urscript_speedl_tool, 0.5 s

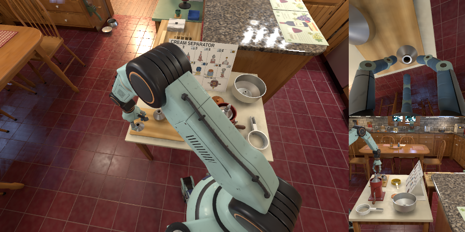R -216 719 348, 0 100 0, -84 0 -54, 50, tips 0 -33 146, 28 16 147, -29 17 147. Base. Camera 794, 0 88 47, 100 0 0

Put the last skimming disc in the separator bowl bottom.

speedl(in_tool([0.000, 0.001, 0.016, 0.00, 0.00, 0.00]), a=5)
rq_move(183)
set_thumb([0.000, 0.012, 0.000])
set_index([-0.007, -0.005, 0.000])
set_middle([0.012, -0.006, 0.000])
set_base([0.000, 0.000, 0.000])
